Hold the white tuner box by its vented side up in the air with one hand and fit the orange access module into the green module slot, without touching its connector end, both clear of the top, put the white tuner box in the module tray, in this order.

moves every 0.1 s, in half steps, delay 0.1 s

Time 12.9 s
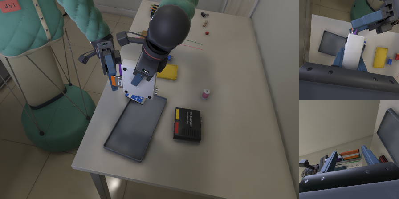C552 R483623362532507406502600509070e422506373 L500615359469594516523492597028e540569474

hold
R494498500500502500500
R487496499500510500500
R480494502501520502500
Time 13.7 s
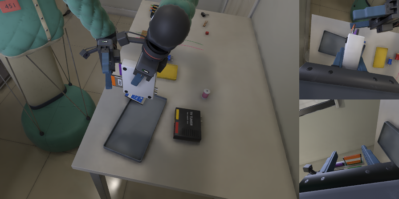C552 R477622363511508401502600508070e423508373 L500615359469594516523492597028e540569474

R494496500500506500500
hold
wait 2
R496498501500500500460
R496496501500500500460
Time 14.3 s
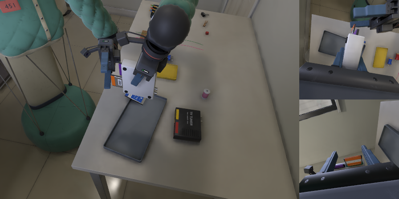C552 R476622362508508401502600508070e424509372 L500615359469594516523492597028e540569474

R496496501500500500460
R496498501500500500460
R498498501500500500472
hold
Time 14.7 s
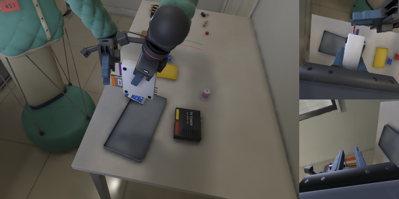C552 R476622363508508401502600508018e424509373 L500615359469594516523492597028e540569474

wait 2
R498498501
R506498498499500498500
R513498496
R521498494
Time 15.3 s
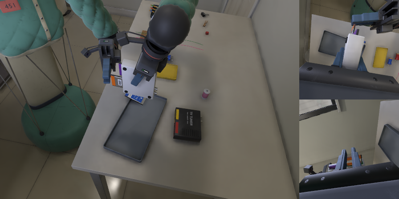C552 R478622362508508401502600508014e424509373 L500615359469594516523492597028e540569474

R526498495499500498500
R527496494
R525494493
R521492494
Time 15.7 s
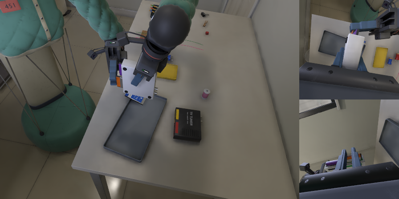C552 R483622361508507401503600507014e426510373 L500615359469594516523492597028e540569474

R517492495
R519490495
R519490495
R517492493
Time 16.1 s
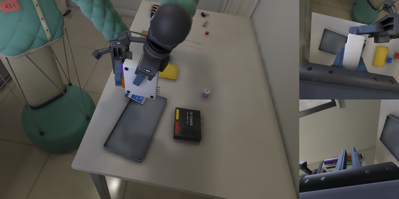C552 R487621360507507401503600508014e426511374 L502614359471595515523492597028e540568474

R515492494
R515490494
hold
hold
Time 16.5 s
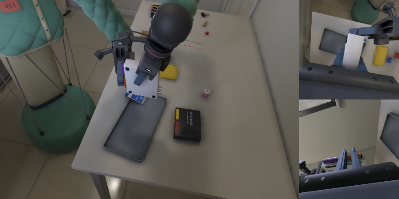C552 R488621360507508401503600508013e426511374 L502614359471595515523492597027e540568474

hold
R503492497
R498494499
R486494502
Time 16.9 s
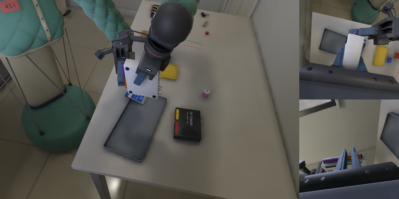C552 R488621360507508401503600508013e426511373 L501614359470594515523492597028e540568474

R473496506499498498500 L486504502
R463500510e501508487 L490508501499492502500
R460502511499500498500 L495514497498484501500
R460502511499500498500 L498530494498470501500
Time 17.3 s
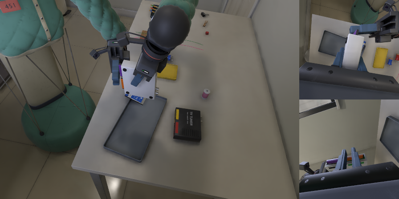C552 R482621361508508401504600508014e425510372 L500616359468594514519492598028e541570475

R460500513499500498500 L496542495496458501500
R462498519499500498500 L496548495494452502500
R465496522 L498552494494448500500e510530528
R468494526 L498554492494446502500e508524529
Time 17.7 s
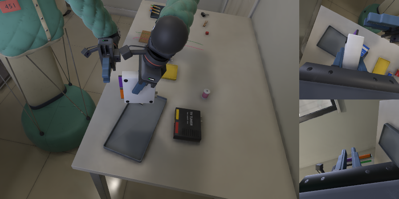C552 R474622365508507401505600508014e424509373 L500626358465594500488495599028e543576482

R470492527 L500552492494446502500
R475490530 L498550492494450500500
R480486531499502498500 L500554494496452499500
R483488530 L501558496496462501500
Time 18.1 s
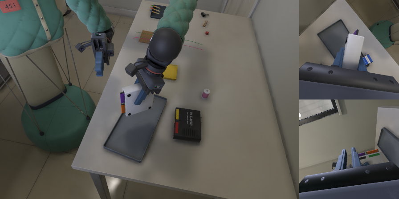C552 R469620371508507401505600507014e424507375 L500639356468593483451499587028e544580489

R486488525 L499562498496474501500
R489490520 L499554498498486499500e501526498
R490492515 L498542499e500518494
R493494510 L496524499
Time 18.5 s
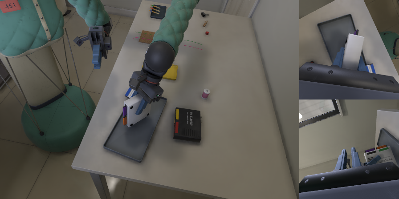C552 R467618376508507401506600507014e424507377 L500651355471593476437500577028e545584490

R493494506 L496512501500500500500
hold
L498498501
R498498501
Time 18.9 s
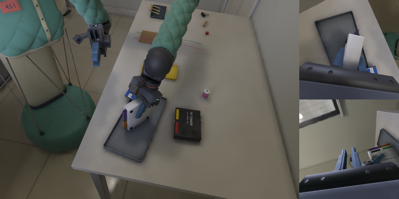C552 R466618377508507401506600507014e423506378 L500656355471592476436500577028e545586490

hold
R498498501500500500540 L498500501501500498536
R496498501500500500540
R496498501500500500540
R498496499500500500523 L498498501500500500500
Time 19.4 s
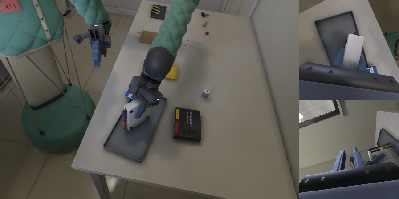C552 R466618378508507401506600507044e424506378 L500656355471593476437500577047e545586490

R498496499
hold
hold
L501486502
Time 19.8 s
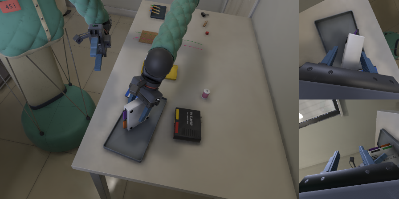C552 R466618377508507401506600507056e424506378 L500656355471592476437500577064e545586490

L504470505
L510446512
L514428515
L517416518e500468521
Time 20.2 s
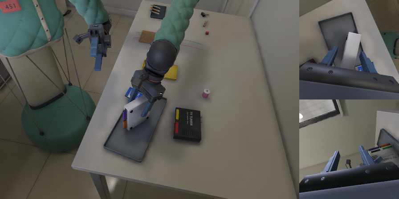C552 R466618377508507401506600507056e424506378 L503646358471592476437500577064e545582493

R496498501 L519416517
L517420516
L512434513
L508452508
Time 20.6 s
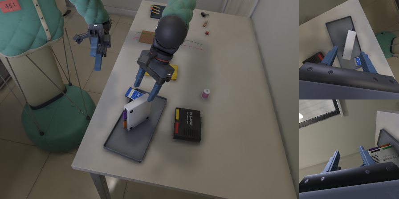C552 R466618378508507401506600507056e424506378 L507629361471592476437500577064e545575498

L505470505
hold
L498494501
hold
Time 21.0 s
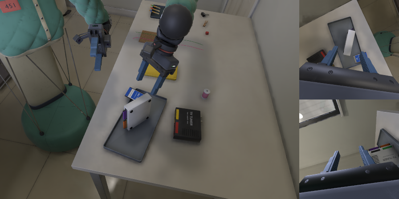C552 R466618378508507401506600507056e424506378 L508625362471592476437500577064e544574499

hold
hold
hold
hold
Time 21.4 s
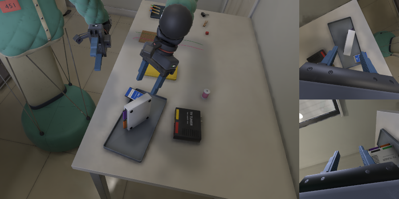C552 R466618378508507401506600507056e424506378 L508625362471592476437500577064e544574499

hold
hold
hold
hold
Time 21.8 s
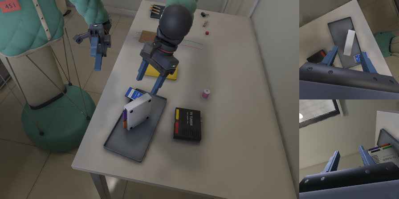C552 R466618378508507401506600507056e424506378 L508625362471592476437500577064e544574499

done
